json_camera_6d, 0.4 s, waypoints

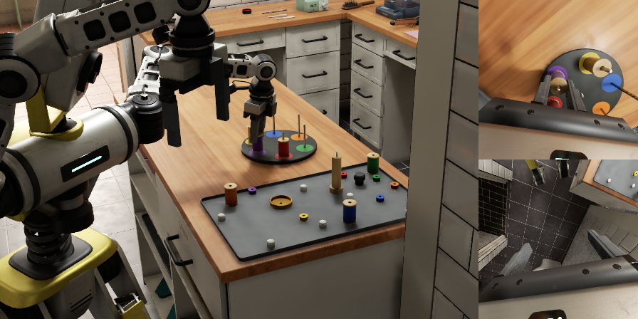R -63 -55 1085, 5 90 43, 60 -37 71, 110. L 50 -67 1943, -8 87 49, 46 -40 79, 29. Base. Camera 848, -5 -90 -43
{"right": {"position": [-0.063, -0.055, 1.085], "rotation": [-0.800, -0.223, 0.557, 0.598, -0.374, 0.709], "gripper": 0.110}, "left": {"position": [0.050, -0.067, 1.943], "rotation": [-0.886, -0.283, 0.368, 0.458, -0.405, 0.791], "gripper": 0.029}, "base": [0.000, 0.000, 0.000]}

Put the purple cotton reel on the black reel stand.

{"right": {"position": [-0.063, -0.055, 1.085], "rotation": [-0.800, -0.223, 0.557, 0.598, -0.373, 0.709], "gripper": 0.110}, "left": {"position": [0.051, -0.061, 1.946], "rotation": [-0.886, -0.283, 0.368, 0.458, -0.405, 0.791], "gripper": 0.026}, "base": [0.000, 0.000, 0.000]}
